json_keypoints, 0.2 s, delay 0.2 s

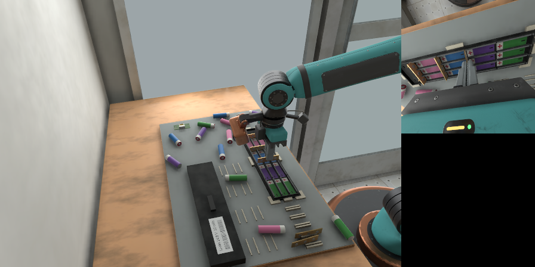R 480 -278 48, 0 0 -100, 34 94 0, 1. Camera 993 235 648, -39 -71 -58, -86 51 -6
{"arm": {"points": [480.6, -278.1, 168.1, 476.7, -287.6, 48.1, 483.9, -268.2, 48.1]}}

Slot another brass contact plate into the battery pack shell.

{"arm": {"points": [481.0, -278.7, 157.1, 477.3, -287.9, 37.1, 484.2, -269.2, 37.1]}}
